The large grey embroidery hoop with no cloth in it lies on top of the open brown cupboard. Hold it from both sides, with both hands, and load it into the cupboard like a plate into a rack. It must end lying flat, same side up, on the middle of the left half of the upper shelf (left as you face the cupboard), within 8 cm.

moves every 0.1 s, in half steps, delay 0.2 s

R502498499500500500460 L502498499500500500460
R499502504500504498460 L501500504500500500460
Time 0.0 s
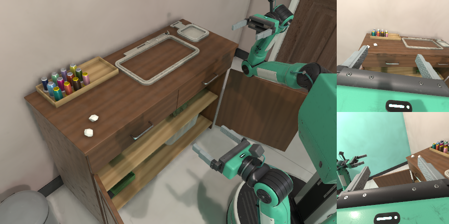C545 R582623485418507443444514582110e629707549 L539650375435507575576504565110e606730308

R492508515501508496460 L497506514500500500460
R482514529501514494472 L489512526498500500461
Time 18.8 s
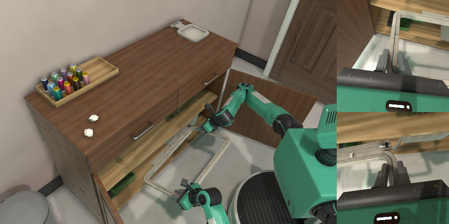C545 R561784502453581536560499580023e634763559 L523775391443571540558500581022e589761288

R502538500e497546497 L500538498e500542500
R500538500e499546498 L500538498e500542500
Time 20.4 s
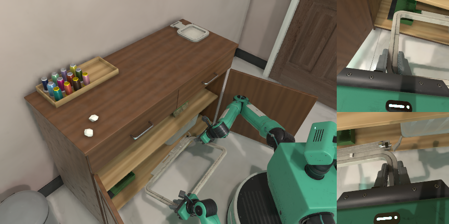C545 R561806502453581536560500580023e633787559 L523798391443571541558501581022e589784288

R469502507513506516500e482510491 L450526512512504517500
R457502514515506516500 L435528521512506517500
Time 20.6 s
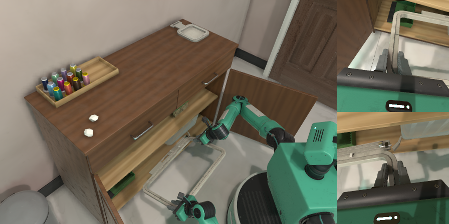C545 R559807502451578539562499579023e632787558 L520800392441568543559501580022e590786287

R447502522513504516500 L426526531512504517500
R438502532511504513500 L422522538511504515500
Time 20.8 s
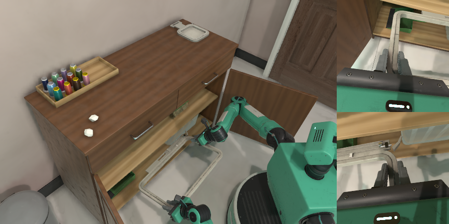C545 R555807503447573544564499577023e630788557 L514803393438562548561501579022e591789288

R437500536509504513500 L421516544509502513500
R434498541508502510500 L422510548508502510500
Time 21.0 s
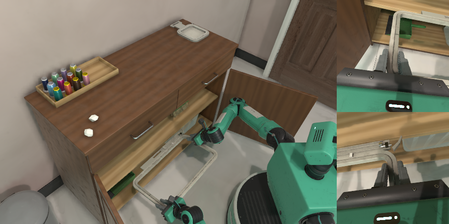C545 R549808506445568549565499576023e628790556 L505806397436556552563500578022e590793291

R433498543506502508500 L423508551506502508500e468502568
R433496547505502505500 L425506553504500507500e465492574
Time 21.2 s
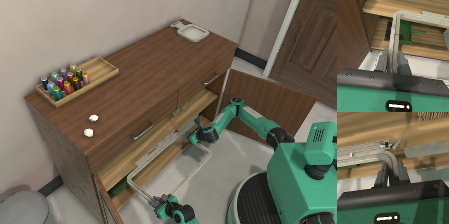C545 R542808510443564551567499575023e628791556 L496808402434552555564501577022e587795297

R432498549505502505500 L427504554505500505500
R432498551 L428502556503500505500
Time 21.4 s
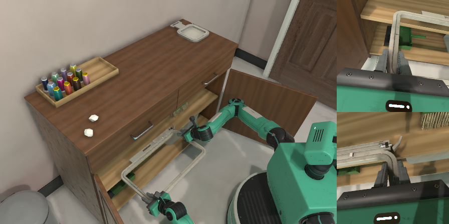C545 R535808515442562553567499574023e627791555 L488810407434549556565501576022e584795304

R430500550503500503500 L430502559
R429500552 L430500559
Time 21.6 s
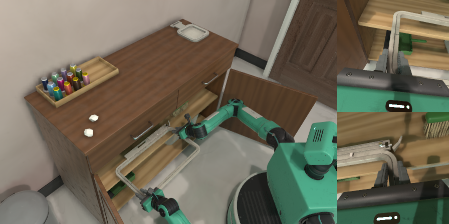C545 R527809521442561554568499574023e626791555 L480811412433548557565500576022e580794312

R431502553501500502500 L432504559
R439504546 L441504553
